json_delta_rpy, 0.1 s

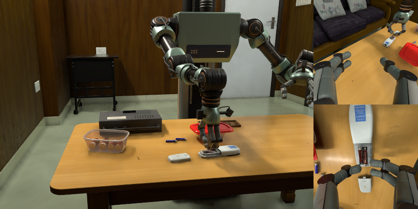R 644 -139 46, -7 -1 -100, 98 18 -7, 17, tips 0 -18 130, 12 17 131, -12 17 131. L 541 236 184, 64 -53 -56, -64 -77 0, 68, tips 0 43 146, 12 -42 147, -12 -43 147. Base. Camera 1533 -407 420, -96 10 -24, 10 99 0

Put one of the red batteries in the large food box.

{"right": {"position": {"x": -0.2, "y": -0.3, "z": -5.0}}}
